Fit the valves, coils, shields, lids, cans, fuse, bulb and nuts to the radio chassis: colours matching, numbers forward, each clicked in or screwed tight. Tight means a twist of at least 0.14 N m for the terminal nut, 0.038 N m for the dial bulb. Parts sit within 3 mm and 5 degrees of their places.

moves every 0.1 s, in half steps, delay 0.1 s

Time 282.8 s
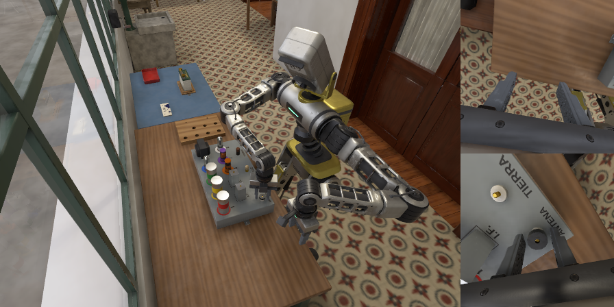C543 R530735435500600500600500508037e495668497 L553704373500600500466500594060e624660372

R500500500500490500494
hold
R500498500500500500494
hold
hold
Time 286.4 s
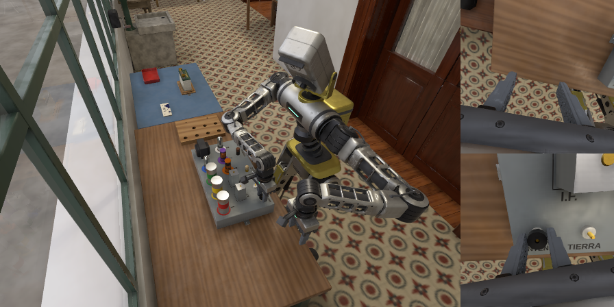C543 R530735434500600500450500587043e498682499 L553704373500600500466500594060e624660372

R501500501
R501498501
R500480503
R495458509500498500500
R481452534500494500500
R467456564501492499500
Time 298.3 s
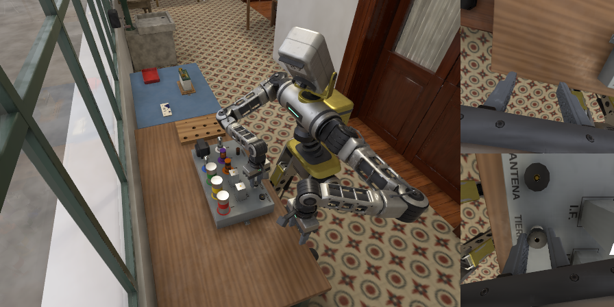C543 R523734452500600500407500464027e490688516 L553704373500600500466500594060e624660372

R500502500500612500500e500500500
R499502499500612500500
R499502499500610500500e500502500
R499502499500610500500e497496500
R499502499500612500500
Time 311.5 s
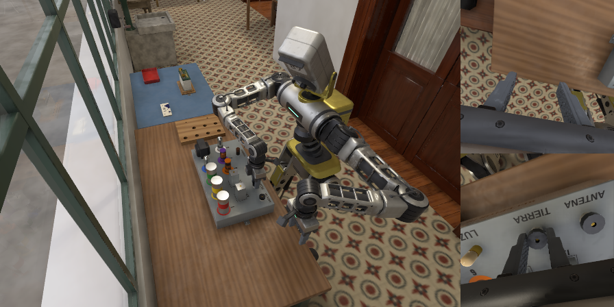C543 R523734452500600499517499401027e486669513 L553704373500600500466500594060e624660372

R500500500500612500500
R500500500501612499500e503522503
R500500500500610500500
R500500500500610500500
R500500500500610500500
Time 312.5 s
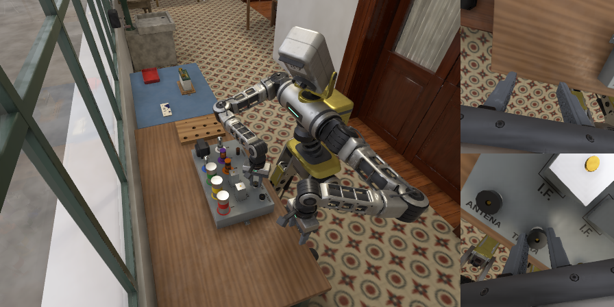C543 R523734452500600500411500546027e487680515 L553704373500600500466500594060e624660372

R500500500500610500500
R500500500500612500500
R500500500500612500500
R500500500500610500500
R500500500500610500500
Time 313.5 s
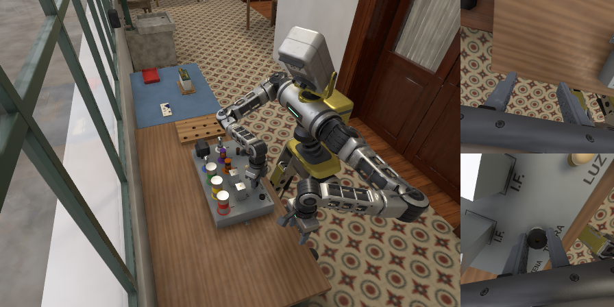C543 R523735452500600500554500584027e491689516 L553704373500600500466500594060e624660372

hold
R500500500500500500510
hold
hold
hold
R500500500500492500500
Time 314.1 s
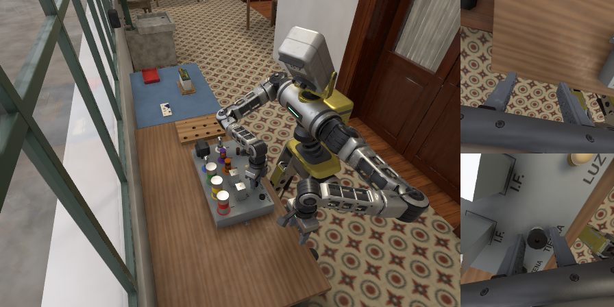C543 R523735452500600500554500584037e491689516 L553704373500600500466500594060e624660372

R500500500500452500500
R500500500500410500500
R500500500500394500500
R500500500500390500500
R500500500499390499500
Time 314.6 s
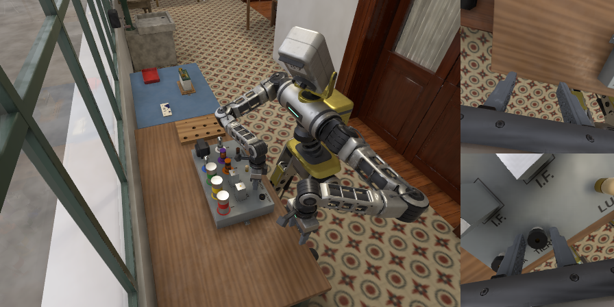C543 R523735452500600500501500600037e489685515 L553704373500600500466500594060e624660372

R500500500500390500500
R500500500500388500500
R500500500500388500500
R500500500500390500500
R500500500500390500500
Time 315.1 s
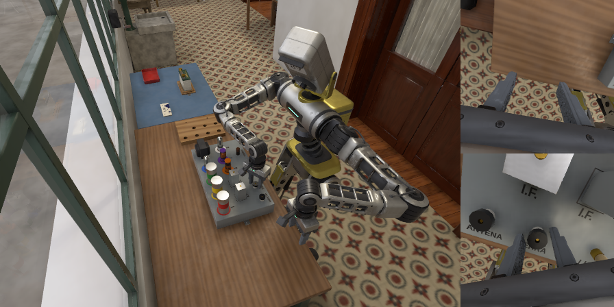C543 R523735452500600500409500540037e487678514 L553704373500600500466500594060e624660372

R500500500500390500500
R500500500500390500500
R500500500500390500500
R500500500500390500500
R500500500500390500500
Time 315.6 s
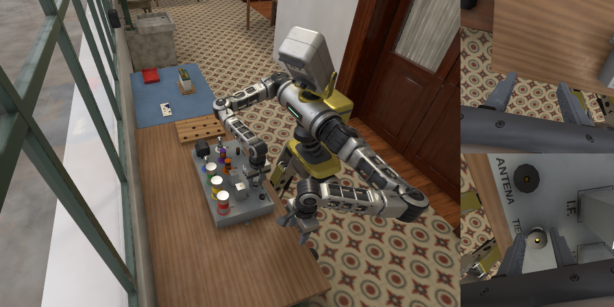C543 R523735452499600500420500441037e486673513 L553704373500600500466500594060e624660372

R500498500500390500500
R500500500501388499500
R500500500501388499500
R499500499500390500500
R500500500500390500500
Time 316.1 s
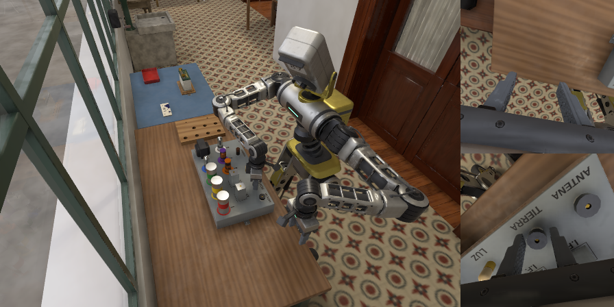C543 R523735452500600500513500401037e486669513 L553704373500600500466500594060e624660372

R500500500500390500500
R500500500499390499500
R500500500500390500500
R500500500500390500500
R500500500500388500500
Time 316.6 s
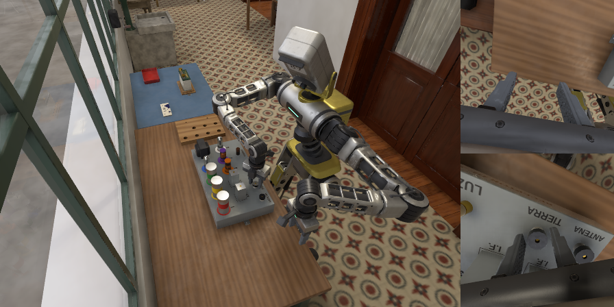C543 R523735452500600500592500462037e486666512 L553704373500600500466500594060e624660372

R500500500500396500494
R500500500500436500500
R500500500500478500494
hold
R500500500500500500494
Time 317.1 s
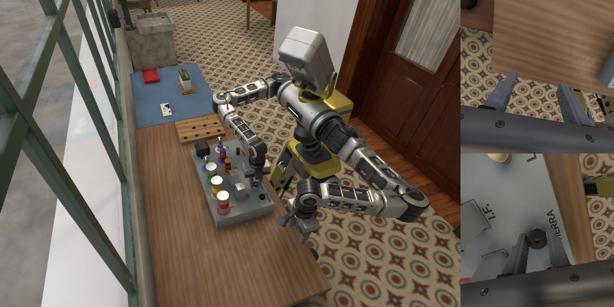C543 R523735452500600500598500522027e486665512 L553704373500600500466500594060e624660372

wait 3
R500500500500548500500
R500500500500596500500
R500500500500610500500
R500500500500610500500
R500500500500610500500
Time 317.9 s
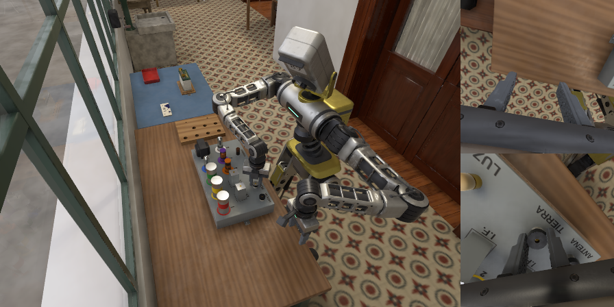C543 R523735452500600500594500466027e486666512 L553704373500600500466500594060e624660372

R500500500500610500500
R500500500500610500500
R500500500500610500500
R500500500500612500500
R500500500500612500500
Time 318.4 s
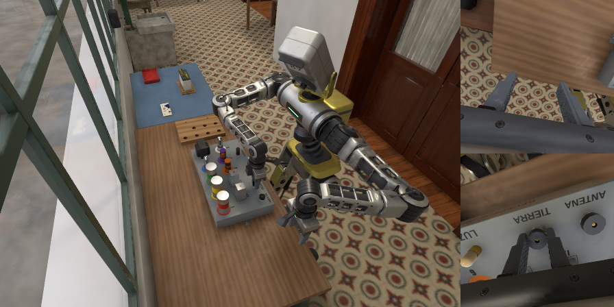C543 R523735452500600500506500400027e486670513 L553704373500600500466500594060e624660372

R500500500500610500500
R500500500500610500500
R500500500500612500500
R500500500500612500500e503522503
R500500500500610500500
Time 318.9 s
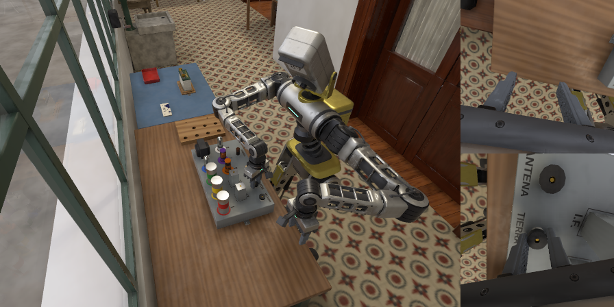C543 R523735452500600500422500437027e486673513 L553704373500600500466500594060e624660372

R500500500500610500500
R500500500500610500500
R500500500500610500500
R500500500500612500500
R500500500500612500500
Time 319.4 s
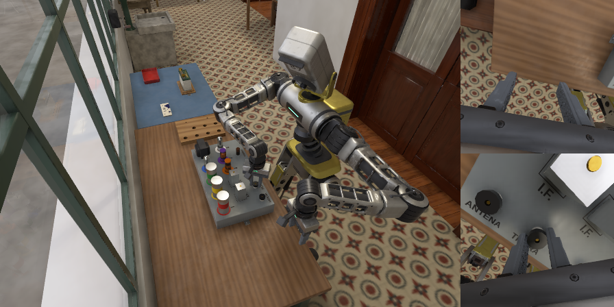C543 R523735452500600500411500546027e487679514 L553704373500600500466500594060e624660372

R500500500500610500500
R500500500500610500500
R500500500500610500500
R500500500500610500500
R500500500500612500500
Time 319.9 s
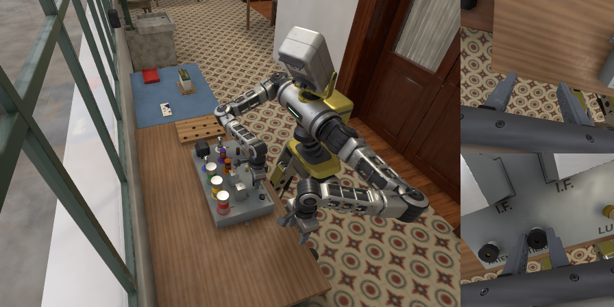C543 R523735452500600500497500600027e489685515 L553704373500600500466500594060e624660372

R500500500500604500500
R500500500500564500500
hold
hold
R500500500500500500500
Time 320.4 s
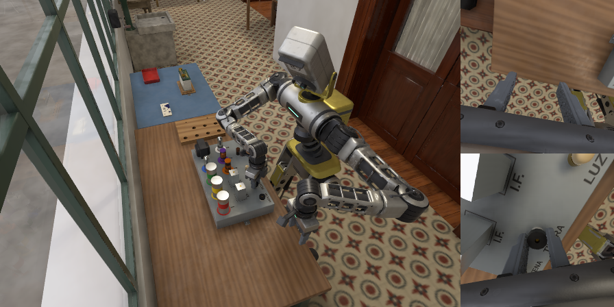C543 R523735452500600500554500584027e490689516 L553704373500600500466500594060e624660372

R500500500500500500510
hold
hold
hold
R500500500500492500500
R500500500500454500500
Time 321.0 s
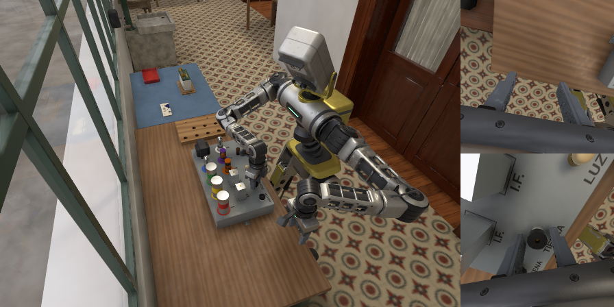C543 R523735452500600500553500585037e490688516 L553704373500600500466500594060e624660372

R500500500500412500500
R499500499500392500500
R500500500500390500500
R500500500499390499500
R500500500499390499500
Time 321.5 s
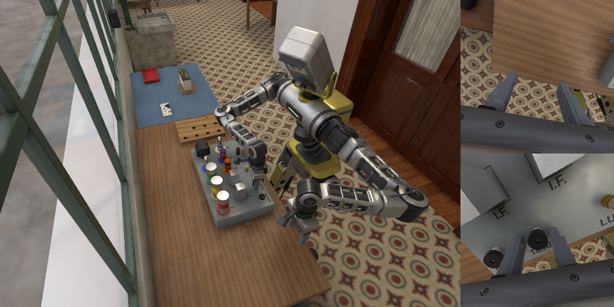C543 R523735452500600500470500595037e488682515 L553704373500600500466500594060e624660372

R500500500500390500500
R500500500500388500500
R500500500500388500500
R500500500500390500500
R500498500500390500500
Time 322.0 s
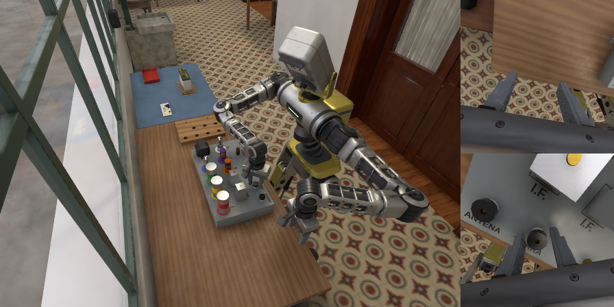C543 R523735452500600500402500520037e487676514 L553704373500600500466500594060e624660372

R500500500500390500500
R500500500499390499500
R500500500499390499500
R499500501500390500500
R500500500500390500500
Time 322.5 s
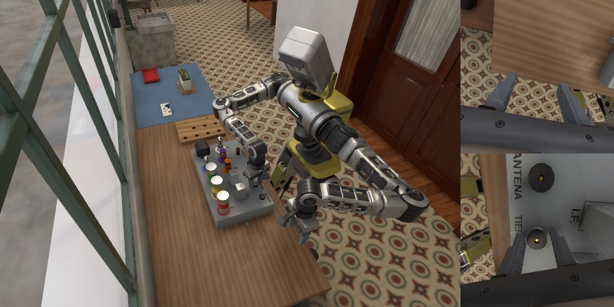C543 R523735452500600500434500425037e486672513 L553704373500600500466500594060e624660372

R500500500500390500500
R500500500500388500500
R500500500500388500500
R500500500500390500500
R500500500500390500500
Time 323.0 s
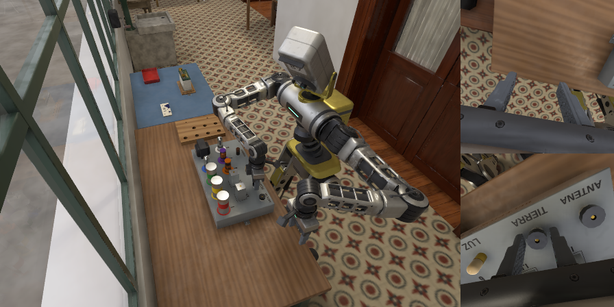C543 R523735452500600500523500403037e486669513 L553704373500600500466500594060e624660372

R500500500500390500500
R500500500500390500500
R500500500500390500500
R500500500500390500500
R500500500500396500494
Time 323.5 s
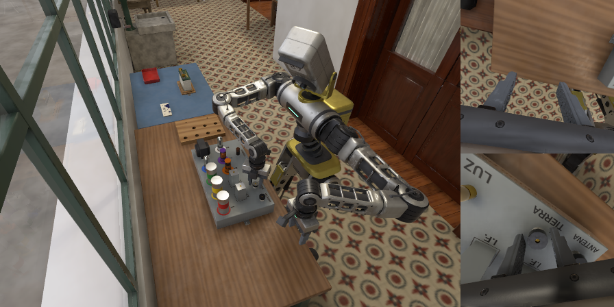C543 R523735452500600500596500472037e486666512 L553704373500600500466500594060e624660372

R500500500500436500500
R500500500500478500494
hold
R500500500500500500494
hold
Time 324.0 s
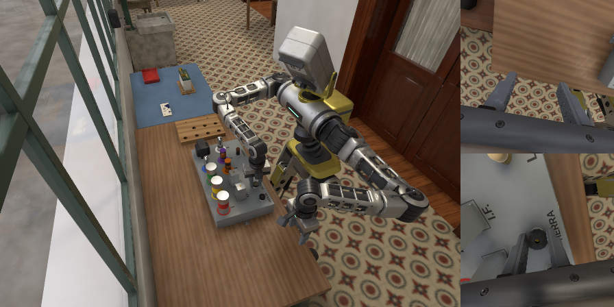C543 R523735452500600500598500522027e486665512 L553704373500600500466500594060e624660372

hold
hold
R500500500500548500500
R500500500500598500500
R500500500500614500500
R500500500500614500500
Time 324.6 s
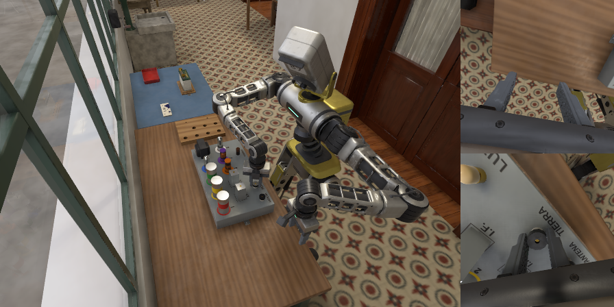C543 R523735452500600500593500464027e486666512 L553704373500600500466500594060e624660372

R500500500500614500500
R500500500500614500500
R500500500500614500500
R500500500500614500500
R500500500500614500500
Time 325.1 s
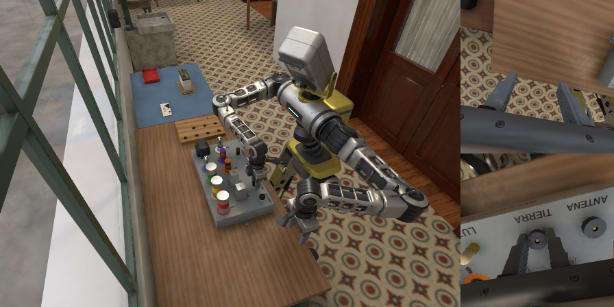C543 R523735452500600500512500401027e486669513 L553704373500600500466500594060e624660372

R500500500500614500500
R500500500500614500500
R500500500500614500500
R500500500500614500500
R500500500500616500500
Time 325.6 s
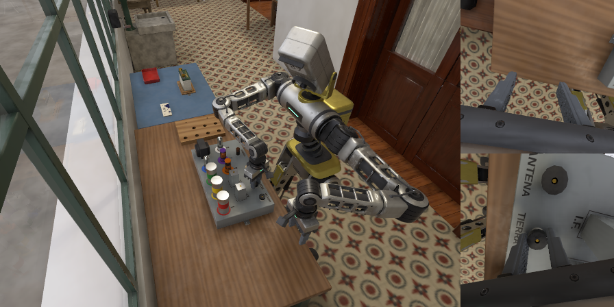C543 R523735452500600500424500435027e486672513 L553704373500600500466500594060e624660372

R500500500500616500500
R500500500500614500500
R500500500500616500500
R500500500500616500500e505530507
R500500500500614500500
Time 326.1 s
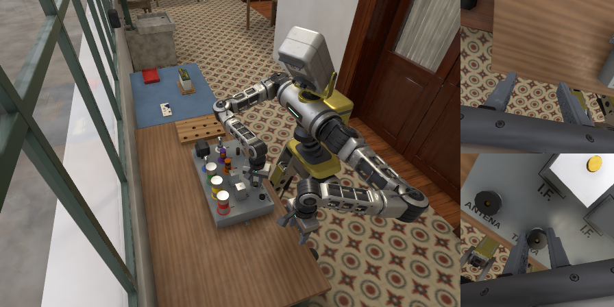C543 R523735452500600500407500537026e487677514 L553704373500600500466500594060e624660372

R500500500500608500500
R500500500500568500500
R500500500500524500500
R500500500500504500500
R500500500500500500504
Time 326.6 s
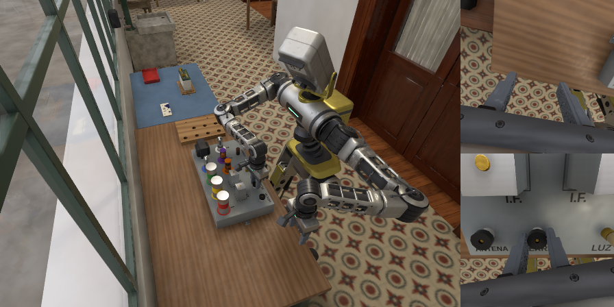C543 R523735452500600500447500584026e488682515 L553704373500600500466500594060e624660372

R500500500500500500520
hold
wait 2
R500498500
R500480500
R500454500
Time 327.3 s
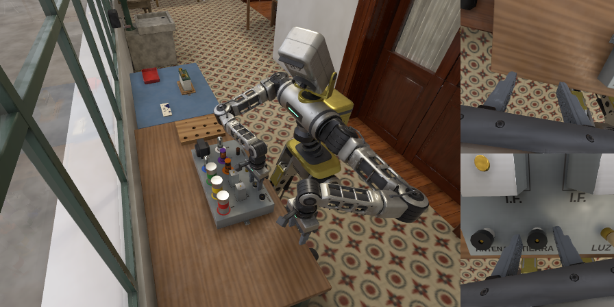C543 R523734452500600500447500585046e488681515 L553704373500600500466500594060e624660372

R499428504
R499412507
R495404512e485424502
R492402517e485414508
R493412520e488420516 Le500500500
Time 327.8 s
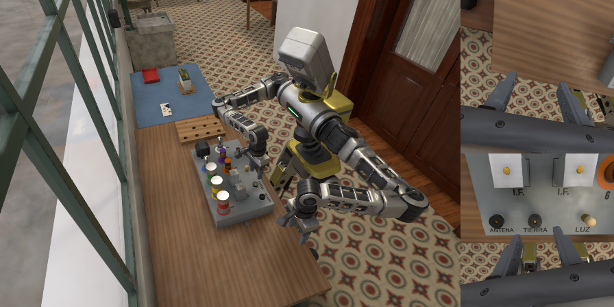C543 R523715454500600500446500584046e485670515 L553704373500600500466500594060e624660372

R494428522e492438517
R494458519e494462519
R494486516e495492514
R496508507e497506506
R499518501
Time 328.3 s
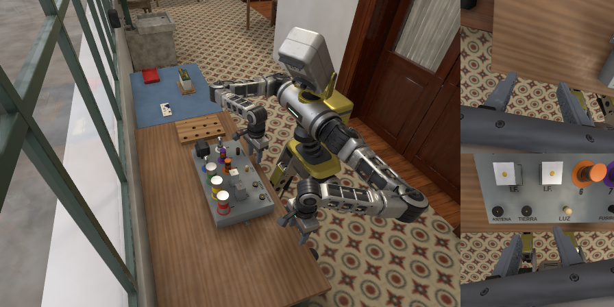C543 R521699459500600500447500585046e483657519 L553704373500600500466500594060e624660372

R501516501
hold
hold
hold
R501516490500488500500
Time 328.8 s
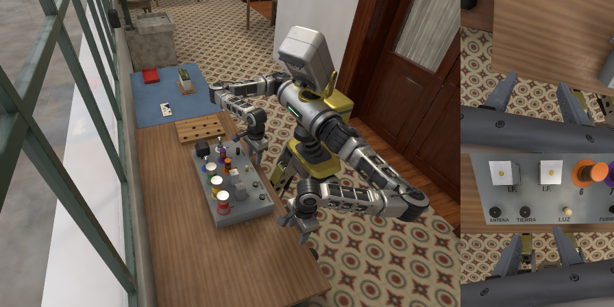C543 R521702459500600500446500584046e483658519 L553704373500600500466500594060e624659372

R505534480500472500500
R509544478500462500500
R507544480500458500500
R505544483500456500500
R505544486500454500500
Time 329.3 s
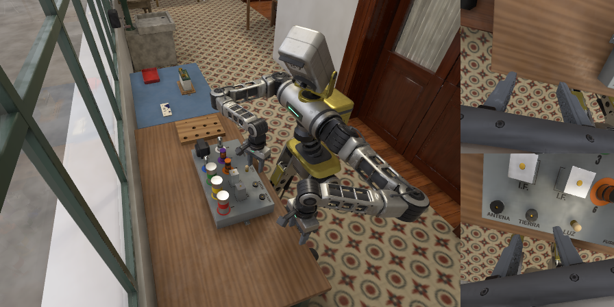C543 R522712454500600500423500564046e484662516 L553704373500600500466500594060e624659372

R504544490499454499500
R503548494499456499500
R501552496500460500500
R501554496499464501500
R501550499499478501500
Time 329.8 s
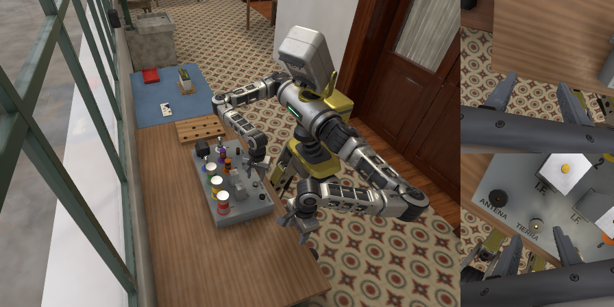C543 R523725452500600500404500528046e485668514 L553704373500600500466500594060e624659372

R500542500500494500500
R500532500
R500522500
R500512500
R499504501500500500494
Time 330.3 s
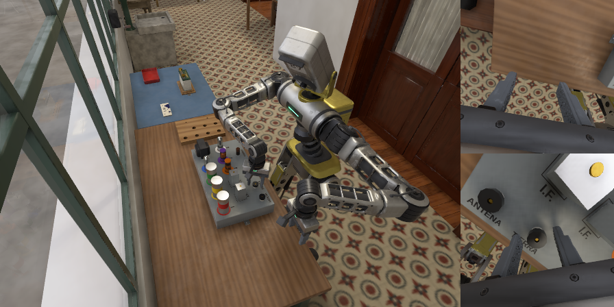C543 R523735452500600500402500522046e486674514 L553704373500600500466500594060e624659372

hold
R500498500500500500494
hold
R500500500500500500494
hold
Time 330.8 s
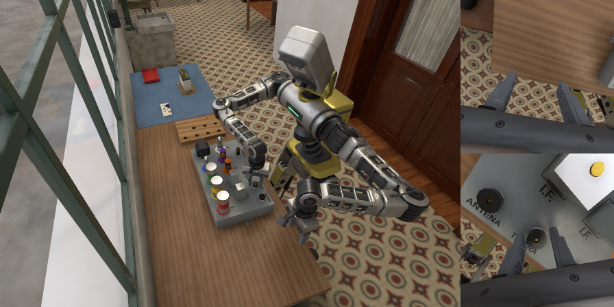C543 R523735452500600500402500522030e486674514 L553704373500600500466500594060e624659372

R500500500500500500494
hold
R497500500500500500494
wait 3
R497500500500530500500
R497500500500554500500
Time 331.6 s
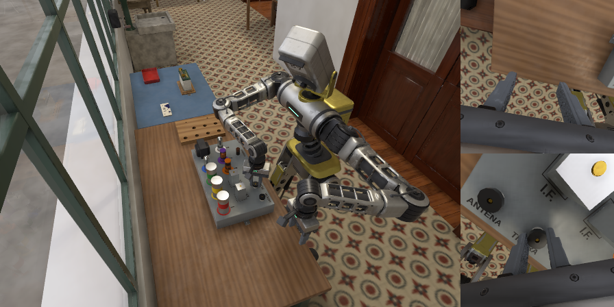C543 R523735452500600500403500525026e486674514 L553704373500600500466500594060e624659372

R497500500500538500500
R497500500500516500500
hold
hold
R497500500501504501520
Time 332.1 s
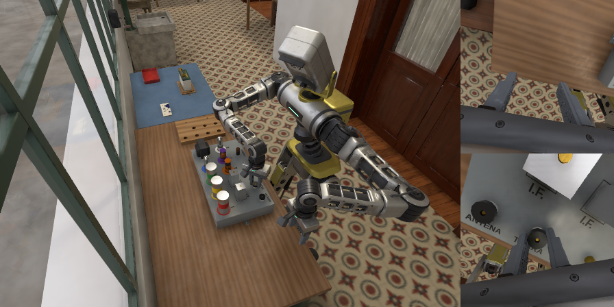C543 R523735452501600500411501545026e486675514 L553704373500600500466500594060e624659372

hold
hold
hold
R500488500
R501468501
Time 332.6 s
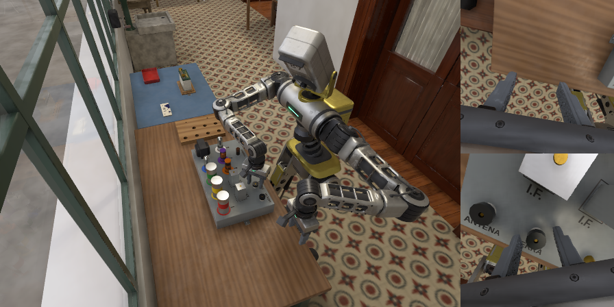C543 R523734452500600500411500546046e486674514 L553704373500600500466500594060e624659372

R495450514
R484438536
R475434555
R471440568
R469448577500500500500
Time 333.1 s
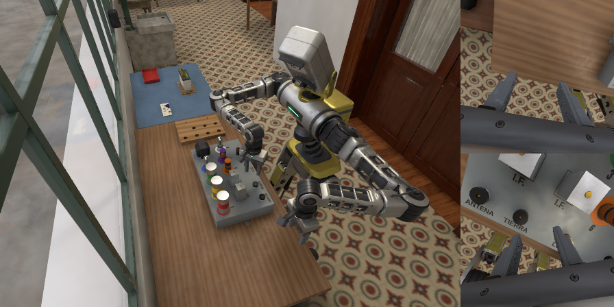C543 R518718463500600500411500546046e481666525 L553704373500600500466500594060e624659372

R468452578
R466454580
R465456581
R465458584
R465458584
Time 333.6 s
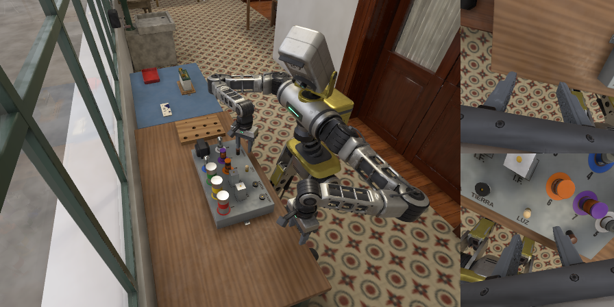C543 R509705486500600499411500546046e479660551 L553704373500600500466500594060e624659372

R464460583
R464462583
R465466584
R464468586
R466476580
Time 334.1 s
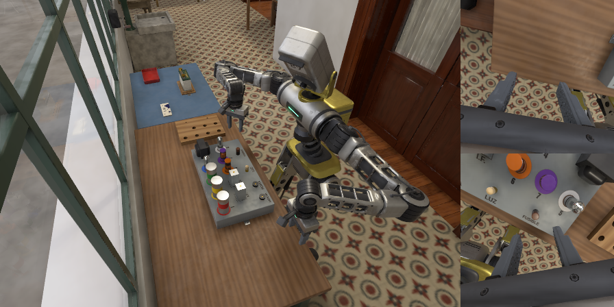C543 R499694509500600500411500546046e487657579 L553704373500600500466500594060e624659372

R469488571
R476504554
R486520533
R494528516
R497526506
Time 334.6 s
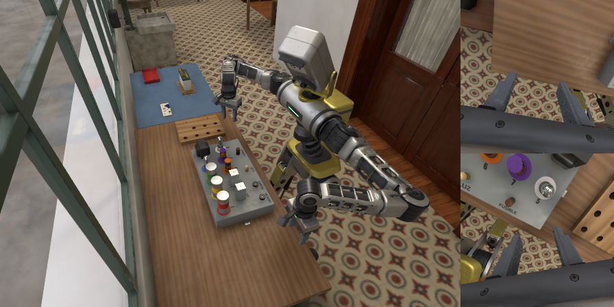C543 R493696522500600500411500546046e496659592 L553704373500600500466500594060e624659372

R500518500
hold
hold
hold
hold
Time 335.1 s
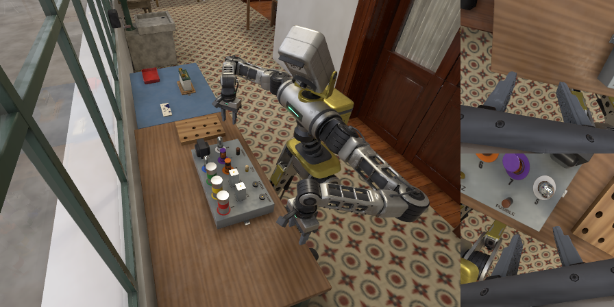C543 R493699522500600500411500546046e497659593 L553704373500600500466500594060e624659372

hold
hold
hold
hold
hold
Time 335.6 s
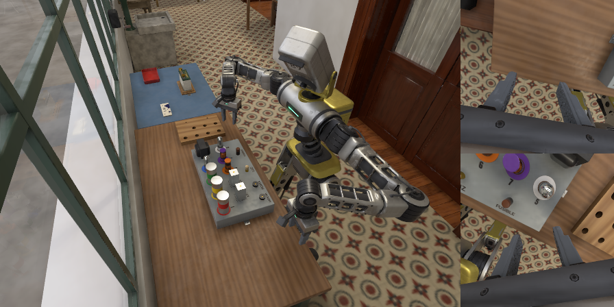C543 R493699522500600500411500546046e497659593 L553704373500600500466500594060e624659372

done
